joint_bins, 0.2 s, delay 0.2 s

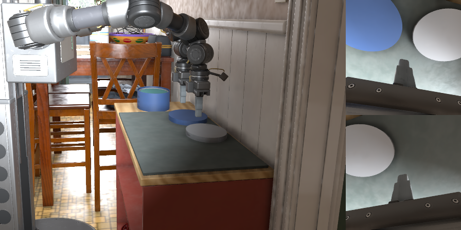R joints 104 14 -121 73 -67 21 -41, 625 -192 127, 0 0 -100, 17 -99 0, 0. L joints 103 -1 -116 72 -69 20 -6, 583 42 127, 0 0 -100, 17 -98 0, 0. Torso joints 677. Base. Camera 486 -1572 451, 3 97 -23, 100 -3 2

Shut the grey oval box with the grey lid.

118 115 119 97 133 138 113 1 120 120 118 102 133 135 113 0 128 128 128 128
